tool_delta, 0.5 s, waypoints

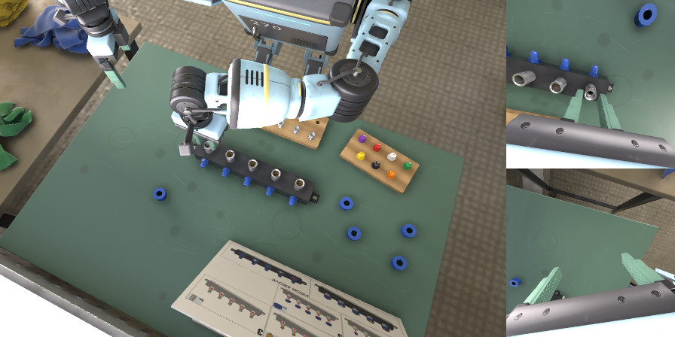R -337 636 535, 0 100 0, -5 0 100, 110. L -123 701 347, 1 100 -1, -91 1 41, 28. Base. Camera 1628, -1 93 37, 100 1 0

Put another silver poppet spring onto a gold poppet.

R500500500 L498498485500500500500 B500500500
